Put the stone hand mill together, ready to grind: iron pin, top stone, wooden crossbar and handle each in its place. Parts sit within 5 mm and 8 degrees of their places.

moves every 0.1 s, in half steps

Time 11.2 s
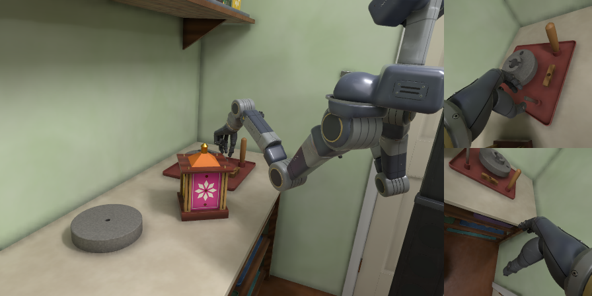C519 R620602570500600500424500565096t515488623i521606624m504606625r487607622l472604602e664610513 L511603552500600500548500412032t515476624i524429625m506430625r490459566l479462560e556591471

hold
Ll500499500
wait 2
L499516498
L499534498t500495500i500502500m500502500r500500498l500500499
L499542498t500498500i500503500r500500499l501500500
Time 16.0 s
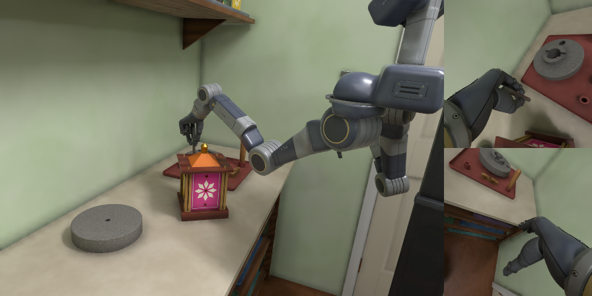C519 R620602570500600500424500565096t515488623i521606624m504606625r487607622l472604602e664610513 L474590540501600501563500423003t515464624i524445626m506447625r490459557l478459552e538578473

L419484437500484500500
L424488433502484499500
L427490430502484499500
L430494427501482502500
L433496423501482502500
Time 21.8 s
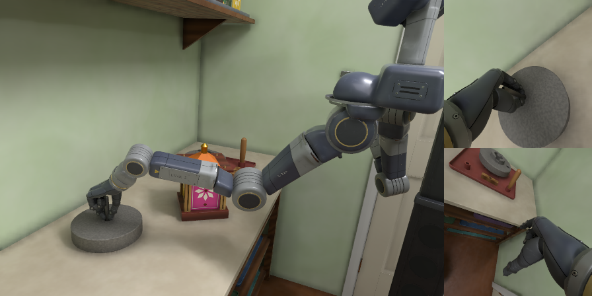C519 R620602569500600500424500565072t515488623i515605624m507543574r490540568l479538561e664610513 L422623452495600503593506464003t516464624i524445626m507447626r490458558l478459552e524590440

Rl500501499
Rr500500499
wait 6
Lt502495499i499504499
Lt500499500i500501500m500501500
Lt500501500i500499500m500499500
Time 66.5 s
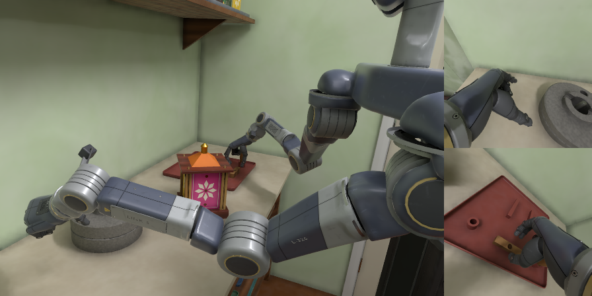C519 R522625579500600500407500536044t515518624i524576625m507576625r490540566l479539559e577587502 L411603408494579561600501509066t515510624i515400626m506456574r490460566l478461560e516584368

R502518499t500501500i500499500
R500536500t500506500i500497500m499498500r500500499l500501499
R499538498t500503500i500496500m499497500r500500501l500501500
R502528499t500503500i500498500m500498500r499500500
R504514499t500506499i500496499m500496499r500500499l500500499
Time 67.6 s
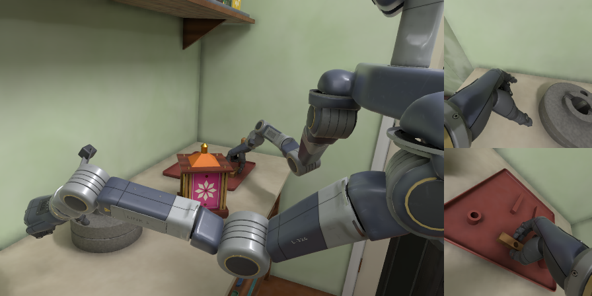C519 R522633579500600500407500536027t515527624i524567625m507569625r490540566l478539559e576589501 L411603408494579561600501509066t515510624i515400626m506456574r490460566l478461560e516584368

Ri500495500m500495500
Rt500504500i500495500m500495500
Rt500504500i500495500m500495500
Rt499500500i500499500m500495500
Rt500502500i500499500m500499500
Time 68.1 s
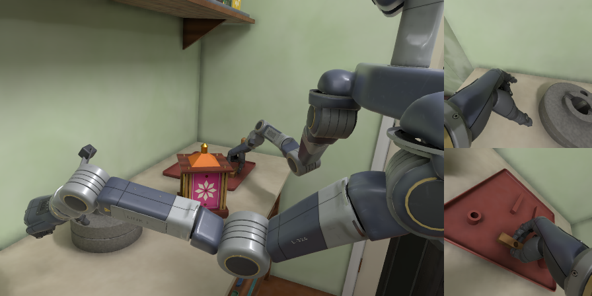C519 R522633579500600500407500536017t515530625i524562626m507563625r490540566l478539559e576589501 L411603408494579561600501509066t515510624i515400626m506456574r490460566l478461560e516584368

Rt501507498i499497499m500499499r500500499l501501500
Rt501512496i499495498m500498498r500500497l501501498
Rt501513496i499494498m499495498
R503494497i499493498r500500497l501500497
R503474497r500500497
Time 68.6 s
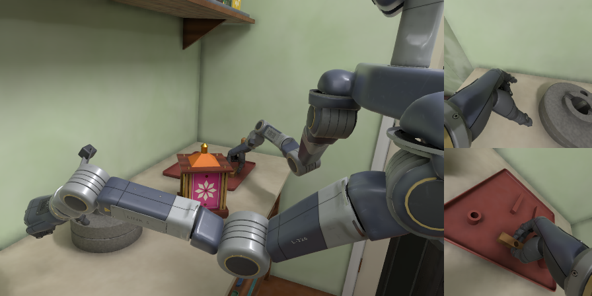C519 R522633579500600500407500536016t515532624i524562625m506563625r490540563l479539557e576589501 L411603408494579561600501509066t515510624i515400626m506456574r490460566l478461560e516584368

R501454497l500500498
R502446499r500500497l500500498
R502452499
R501470497r500501497l500501498
hold
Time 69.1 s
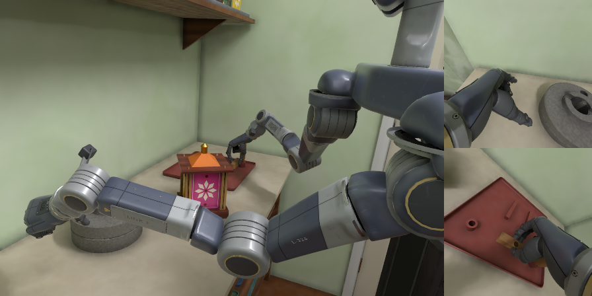C519 R522622579500600501407500536016t515532624i524562626m506563625r490540559l479540554e576587503 L411603408494579561600501509066t515510624i515400626m506456574r490460566l478461560e516584368

R501498497498500501500r500501498l500501498
hold
Rr500501498l500501498
R501494497
R499476496
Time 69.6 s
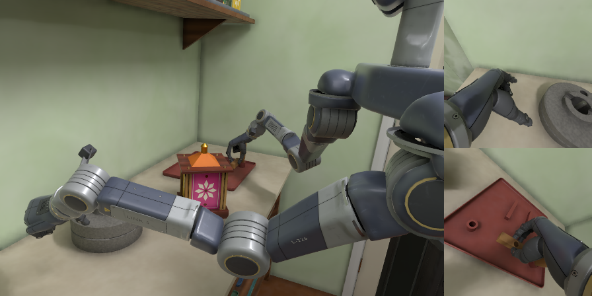C519 R522622579500600500407500536016t515532624i524562626m506563625r490542556l478541551e576586503 L411603408494579561600501509066t515510624i515400626m506456574r490460566l478461560e516584368

R493456494500502500500r499501499e506488509
R477436485500504500500
R458424476500506500500
R439428466500508500500
R428438460500510500500
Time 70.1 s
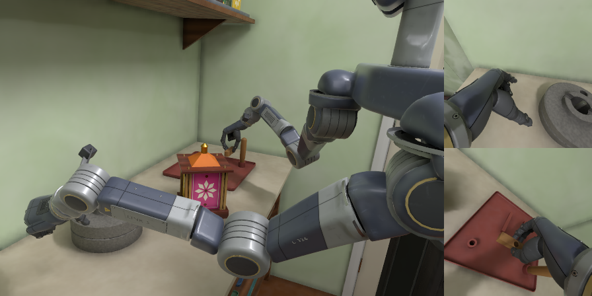C519 R513605574500600500409500541016t515532624i524562626m506563625r490542556l478541551e574583506 L411603408494579561600501509066t515510624i515400626m506456574r490460566l478461560e516584368

R420448456500510500500
R417454453500510500500
R415458450501512502500
R417462447501512502500e460488503
R419466442500512500500e458484504
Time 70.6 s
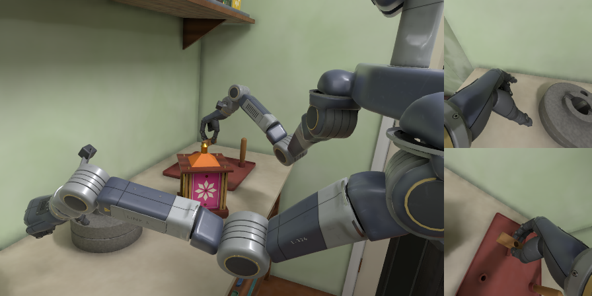C519 R492594563500600500413500550016t515532624i524562626m506563625r490542556l478541551e563581507 L411603408494579561600501509066t515510624i515400626m506456574r490460566l478461560e516584368

R422470438500514500500
R422472434501514502500
R425474431501514502500
R428478427500514500500
R431480424500514500500
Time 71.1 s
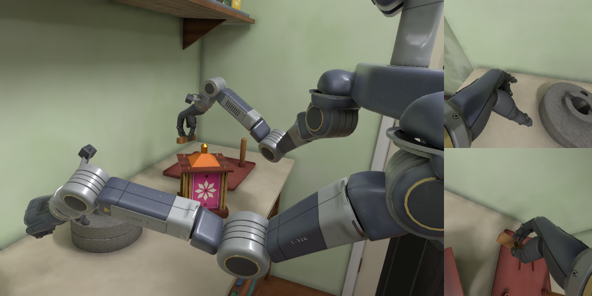C519 R467586543500600500421499562016t515532624i524562626m506563625r490542556l478541551e550578505 L411603408494579561600501509066t515510624i515400626m506456574r490460566l478461560e516584368

R432480421500514500500
R433482419500514500500e442480484
R437486417500514500500e443478482
R439486417501514502500
R440488414501514502500
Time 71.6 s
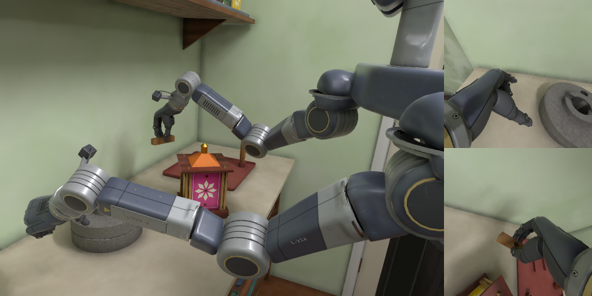C519 R450583523500600500429499571016t515532624i524562626m506563625r490542556l478541551e534573500 L411603408494579561600501509066t515510624i515400626m506456574r490460566l478461560e516584368

R443490411500514500500
R444492408500514500500
R449494408500514500500
R454500406500512500500e447476452
R457502403501510502500t501511497i499493498m500494497r500501500e450478449
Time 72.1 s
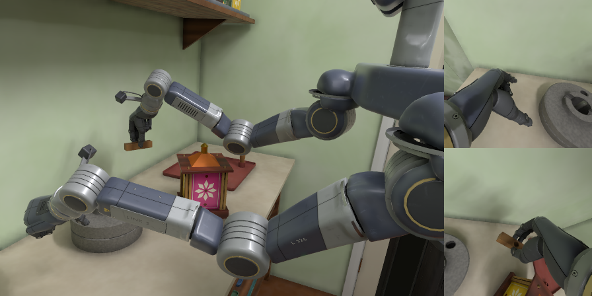C519 R433581496500600501440499580015t515532624i524562626m506563625r490542556l478541551e517567487 L411603408494579561600501509066t515510624i515400626m506456574r490460566l478461560e516584368

R465508402501510502500e454486443
R471512400500510500500e457486440
R479518399500510500500
R484524399500510500500
R485536403500508500500
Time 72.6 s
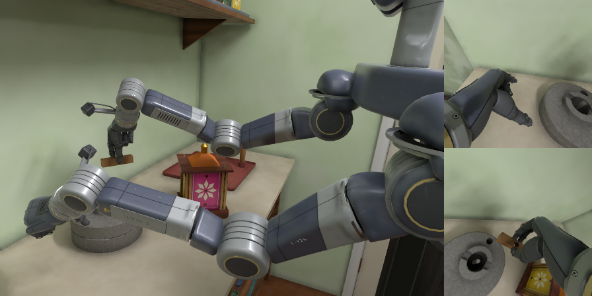C519 R424586468499600501449499586015t515531624i524561625m506562625r490543556l478541551e507565471 L411603408494579561600501509066t515510624i515400626m506456574r490460566l478461560e516584368

R489544412500506500500
R494550436
R497550460
R499536481
R502522493
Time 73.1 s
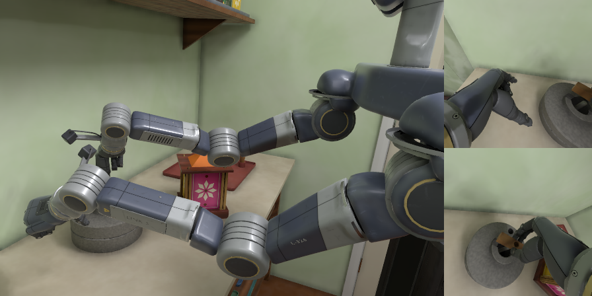C519 R422599453500600501451499587015t515531624i524561625m506562625r490543556l478541551e505569460 L411603408494579561600501509066t515510624i515400626m506456574r490460566l478461560e516584368

hold
hold
hold
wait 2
R503498501
hold
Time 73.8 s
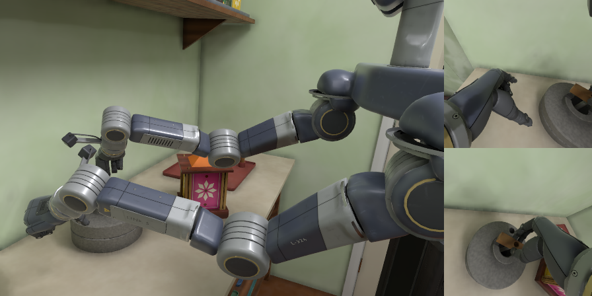C519 R422600453500600501451499587015t515531624i524561625m506562625r490543556l478541551e505569460 L411603408494579561600501509066t515510624i515400626m506456574r490460566l478461560e516584368

hold
hold
R504508500499502503500m500496499
R504518500498502505500
R504520500
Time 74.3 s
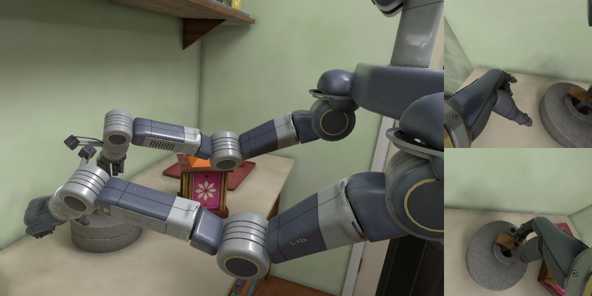C519 R422603453498600500452499588016t515531624i524561625m506563625r490543556l478541551e506571461 L411603408494579561600501509066t515510624i515400626m506456574r490460566l478461560e516584368

R504516500e501502504
R502516499
R502516499
R503516497
R504516499
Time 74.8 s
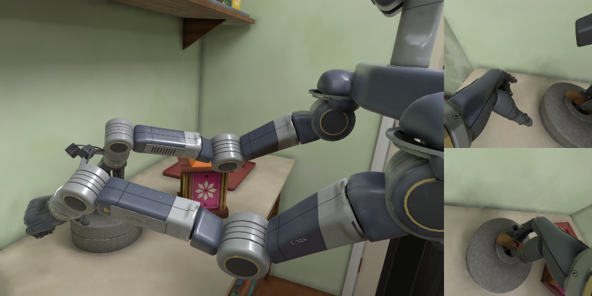C519 R422608453497600500452499588016t515532624i524561625m506563625r490543556l478541551e507573461 L411603408494579561600501509066t515510624i515400626m506456574r490460566l478461560e516584368

R502518499
R502516499
hold
hold
R504500499
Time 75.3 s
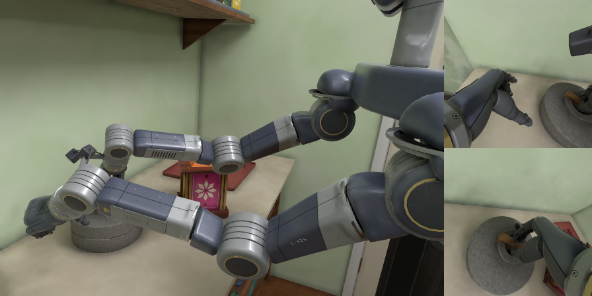C519 R422611453497600500452499588016t515532624i524562626m506563625r490543556l478541551e508574461 L411603408494579561600501509066t515510624i515400626m506456574r490460566l478461560e516584368

hold
Rt501508498i499494498
Rt500503499i500498499m500499499
Rt500499500i500501500m500501500
Rt500498500i500502500m500503500
Rt500497500i500503500m500504500
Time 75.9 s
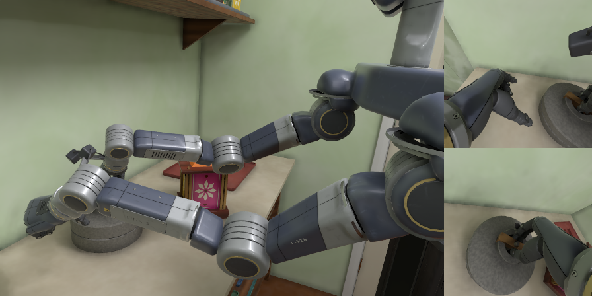C519 R422611453497600500452499588020t515529624i524564625m506565625r490543556l478541551e508575461 L411603408494579561600501509066t515510624i515400626m506456574r490460566l478461560e516584368

Rt500496500i500504500m500504500
Rm500504501
R502498499t500496500m500504501
R502494499t500493500i500505500m500507501r500499501l500499501
R502474499t500482500i500515500m500517501r500499502l501498503
R503446501t500478500i500519499m500521500r500498506l501498505
R506420510t500486500i500511500m500511500r500499504
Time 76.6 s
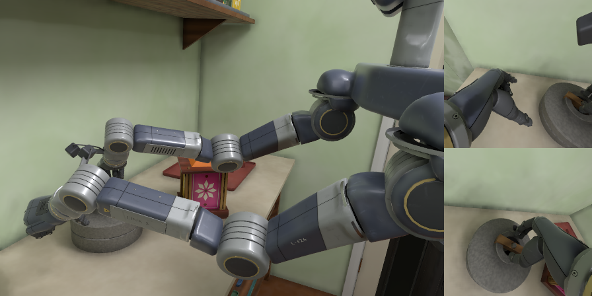C519 R422605453497600500452499588050t515515624i524579625m506580626r490542559l479540554e507572461 L411603408494579561600501509066t515510624i515400626m506456574r490460566l478461560e516584368

R511406522500502500500t500498500i500502500m500501500
R518412545500504500500r500498503l500500502
R522424567m500497500r500498503e502472544
R526442582500504500500t500502500r500499503l500500502e511478554
R530456591500506500500r500500502l500500502
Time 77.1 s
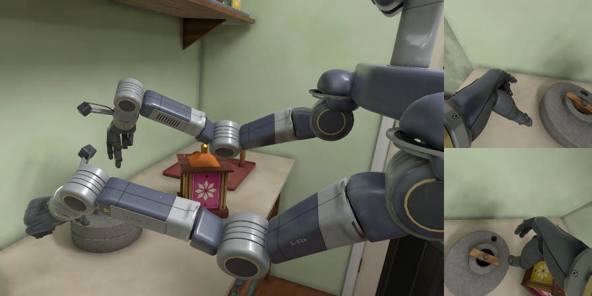C519 R427584468497600500454499589053t515513624i524581625m506581625r490539564l478539557e507565471 L411603408494579561600501509066t515510624i515400626m506456574r490460566l478461560e516584368

R534468596
R538474597501504497500r500501501l501500502
R542480595501506497500r500501501
R546484594500506500500
R551486592500506500500e539506549
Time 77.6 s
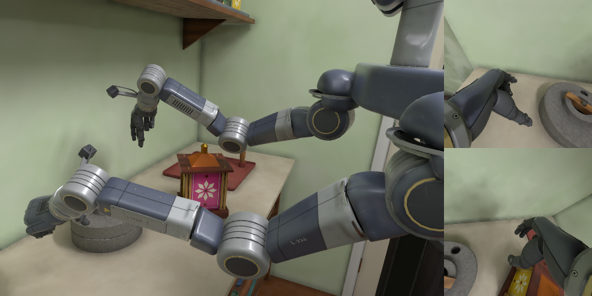C519 R437577495498600500459499591052t515513624i524581625m506581625r490540566l479539560e515566486 L411603408494579561600501509066t515510624i515400626m506456574r490460566l478461560e516584368

R553488591500506500500e541502548
R555490590502508499500e540504542
R558490587502508499500e541506538
R560492586500506500500e542506535
R560492586500506500500e544504534
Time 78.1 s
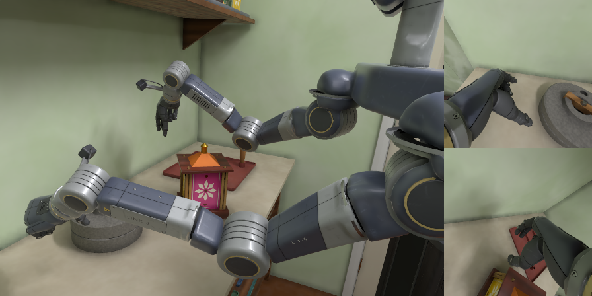C519 R452575521498600500465499594052t515513624i524581625m506581625r490540566l479539560e528568498 L411603408494579561600501509066t515510624i515400626m506456574r490460566l478461560e516584368

R562494585500506500500
R564496585500506500500
R565496582501508497500
R565496582501508497500
R567498581500506500500
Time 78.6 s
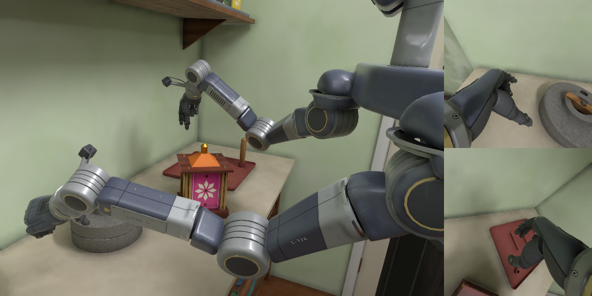C519 R469574545499600500471500596052t515513624i524581625m506581625r490540566l479539560e540569506 L411603408494579561600501509066t515510624i515400626m506456574r490460566l478461560e516584368

R568500580500506500500e546496523
R570500580502506499500
R570500580502506499500
R571504577500506500500
R574504574500506500500
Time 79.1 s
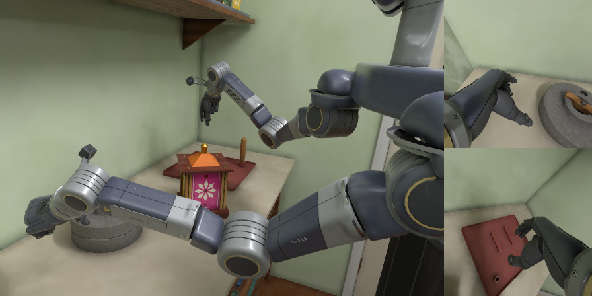C519 R489575568500600500476500597052t515513624i524581625m506581625r490540566l479539560e552568511 L411603408494579561600501509066t515510624i515400626m506456574r490460566l478461560e516584368

R576506573502506499500
R578506572502506499500
R581510569500506500500e539490512
R582512566501506502500
R581516565503504501500
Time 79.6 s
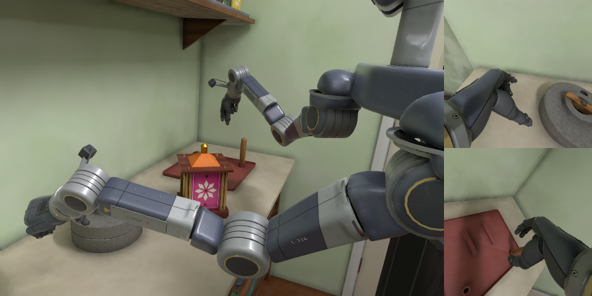C519 R508578587500600499481501598052t515513624i524581625m506581625r490540566l479539560e563566514 L411603408494579561600501509066t515510624i515400626m506456574r490460566l478461560e516584368

R581522563502504499500
R577532560
R571540556
R554544539502502499500
R535542523
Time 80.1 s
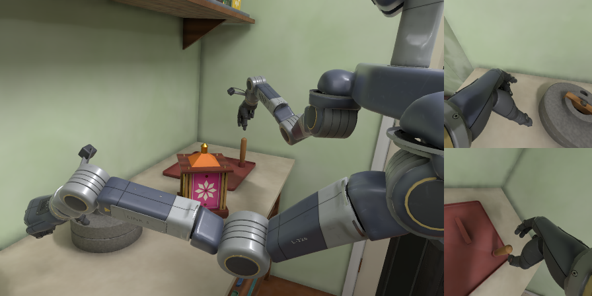C519 R530588605500600500484500599052t515513624i524581625m506581625r490540566l479539560e569566515 L411603408494579561600501509066t515510624i515400626m506456574r490460566l478461560e516584368

R516532509
R507520502
hold
R503500497
hold
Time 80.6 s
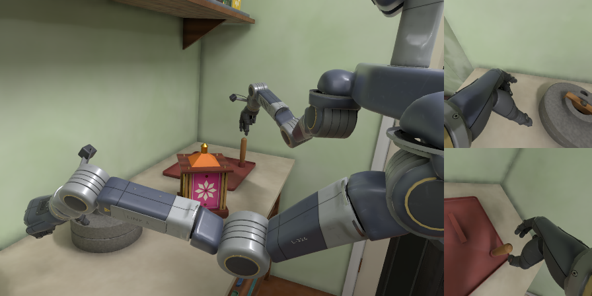C519 R532594607500600500484500599052t515513624i524581625m506580625r490540566l479539560e570568514 L411603408494579561600501509066t515510624i515400626m506456574r490460566l478461560e516584368

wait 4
R500498496
hold
hold
hold
R502514495t500501500i500499500m500499500
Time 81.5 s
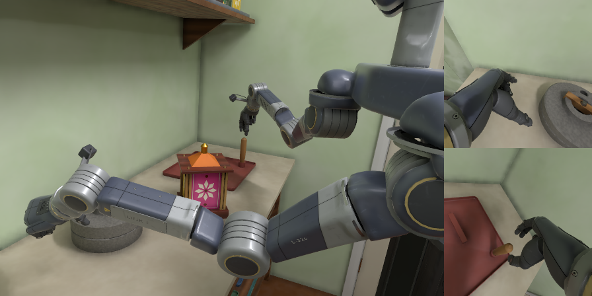C519 R531594606500600500484500599052t515513624i524581625m506580625r490540566l479539560e570568514 L411603408494579561600501509066t515510624i515400626m506456574r490460566l478461560e516584368

R503534492499500503500t501506500i500497500m500497500r500500499l500500499
R504542494t500503500r500500501
R503542497t500503500r499500500
R501544497t500506499i499496499m500496499r500500498l500500498e503514492
R501542497t500501500i500499500m500499500r500500499l500500501
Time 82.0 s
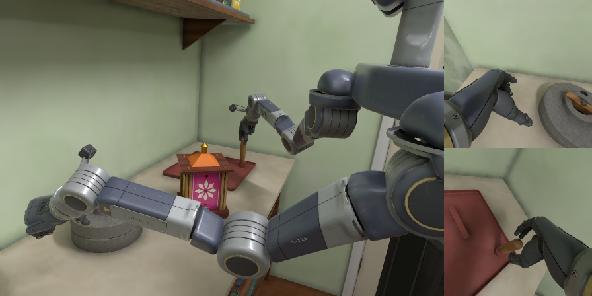C519 R532606606499600500484500599042t515519624i523576625m506576625r490540565l479539558e571573512 L411603408494579561600501509066t515510624i515400626m506456574r490460566l478461560e516584368

R503536497t500505500i500497500m500497500r500500499l500500499
R501526497t500498501i500500501m500500501r500500502l500500501
R501512497i500499500r500500501
hold
R503498497
Rt500504500i500496500m500495500
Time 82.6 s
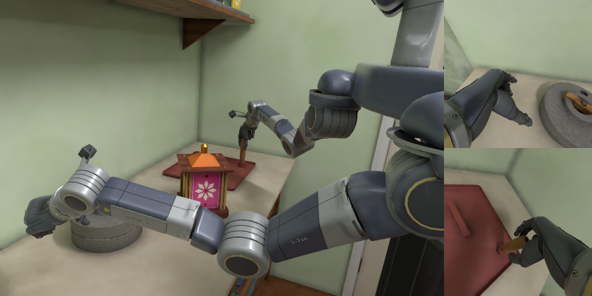C519 R532612605499600500484500599042t515518625i524575625m506576626r490540566l478539559e571576511 L411603408494579561600501509066t515510624i515400626m506456574r490460566l478461560e516584368

Rt500505500i500495500m500494500
Rt500505500m500494500
Rt500505500i500495500m500494500
Rt500504500i500495500m500494500
Rt500505500i500495500m500494500
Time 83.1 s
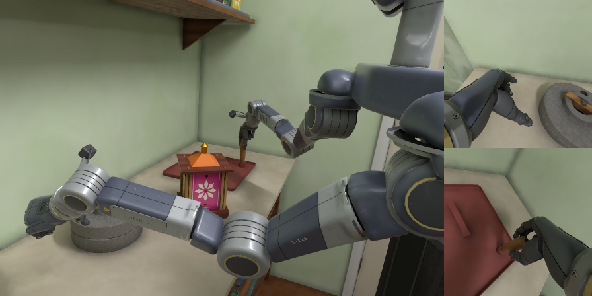C519 R532612605499600500484500599026t515525625i524567625m506566626r490540566l478539559e571576511 L411603408494579561600501509066t515510624i515400626m506456574r490460566l478461560e516584368

Rt500505500i500495500m500494499
Rt499500500i500495500m500499499
Rt500502499i500499500m500498499
Rt500507498i500499499m500496498r500500499
Rt501511498i499499499m500495499r500500497l501500497
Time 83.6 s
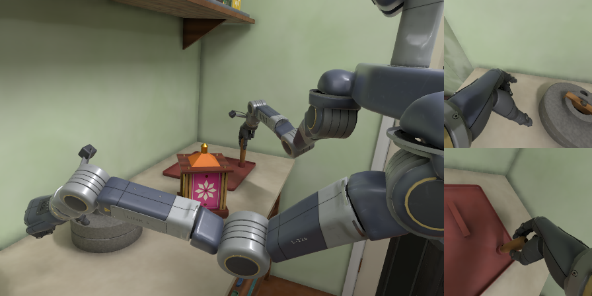C519 R532612605499600500484500599023t515526624i524565625m506564625r490540565l478539559e571576511 L411603408494579561600501509066t515510624i515400626m506456574r490460566l478461560e516584368

Rt501509498m500496499
R501494497r500500497
R501474497t500507498i500497499m500495498r500500497l500500498
R501452497l500500498
R503446497i500496499r500500497l500501498
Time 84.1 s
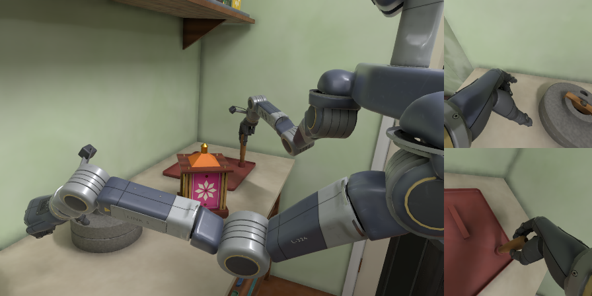C519 R532605606499600500484500599023t516527624i524565625m507564626r490540561l479539555e571574511 L411603408494579561600501509066t515510624i515400626m506456574r490460566l478461560e516584368

R503452497t500508498r500501498l500501498
R502470499t500509498r500501498
Rm499494498r500501498l500501498
Rr500501498
Rl500501498
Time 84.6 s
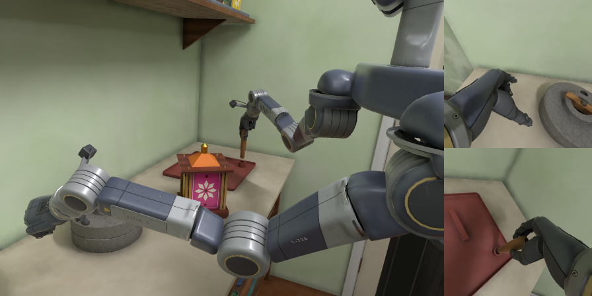C519 R532600606499600500484500599022t516527624i524565625m506564626r490541558l478541552e571571513 L411603408494579561600501509066t515510624i515400626m506456574r490460566l478461560e516584368

R502494495m500495498r500501498
R500476494
R496456491500498500500
R485436478500496500500r499501499
R472426462500492500500
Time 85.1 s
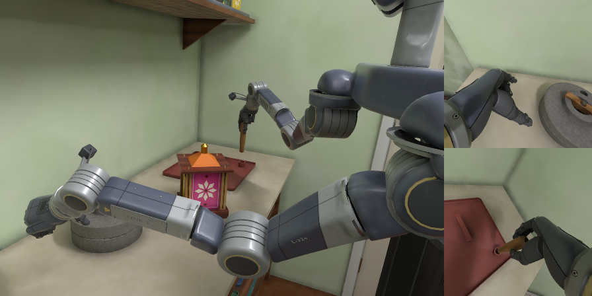C519 R529590602499600500482500598022t516527624i524565625m506564625r490542556l478542551e570569514 L411603408494579561600501509066t515510624i515400626m506456574r490460566l478461560e516584368

R457428446500488500500e493488505
R446440435500488500500e490494502
R440452431500488500500e484502498
R438464426500486500500e480506497
R436470424500484500500
